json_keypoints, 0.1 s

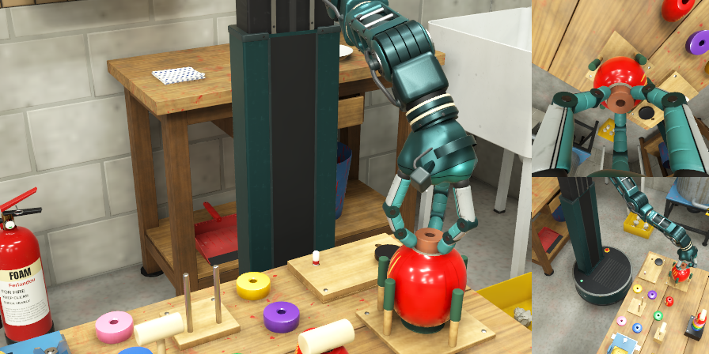R 671 -105 145, 0 0 -100, -97 -26 0, 33, tips 0 -24 152, 22 12 152, -22 13 152. Base. Camera 1359 -576 604, -86 30 -42, 34 94 -2
{"arm": {"points": [671.5, -104.8, 265.1, 697.0, -98.4, 145.1, 645.5, -112.3, 145.2], "thumb": [0.0, -24.2, 151.9], "index": [21.5, 12.4, 151.7], "middle": [-22.3, 12.9, 152.1]}, "base": [0.0, 0.0, 0.000]}

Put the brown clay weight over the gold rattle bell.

{"arm": {"points": [671.5, -104.9, 265.1, 689.8, -100.4, 145.0, 652.8, -110.4, 145.1], "thumb": [0.0, -20.2, 150.9], "index": [16.6, 9.4, 150.2], "middle": [-17.3, 9.4, 150.1]}, "base": [-0.1, 0.0, 0.000]}
